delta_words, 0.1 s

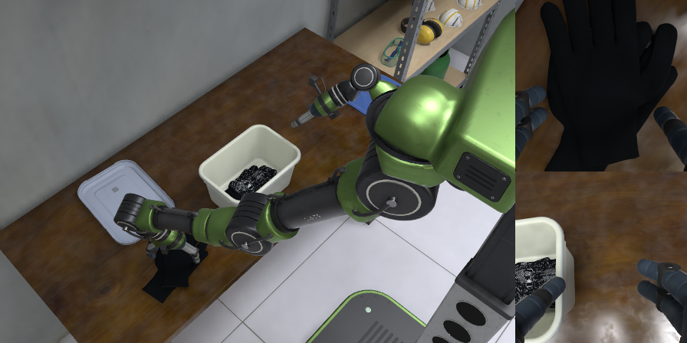R 147 1103 1088, -44 82 37, 70 5 71, 69, tips 0 -44 146, 12 42 147, -12 43 146. L -220 1268 714, 2 99 11, 98 0 -20, 105, tips 0 61 146, 12 -60 147, -12 -61 147. Camera 1303, 1 78 62, 100 -1 0

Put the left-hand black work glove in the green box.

R right 0 open 1t500500500i500500500 L down 2 away 1 open 1t500500500i500501500m500500500
